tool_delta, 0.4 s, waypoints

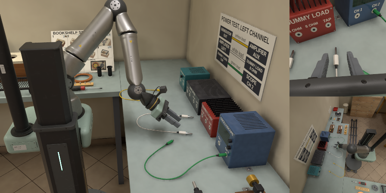R 141 611 919, 79 59 -16, -20 0 -98, 39. Camera 681, 0 47 88, 100 0 0

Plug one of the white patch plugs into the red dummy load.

R486493503499500500500
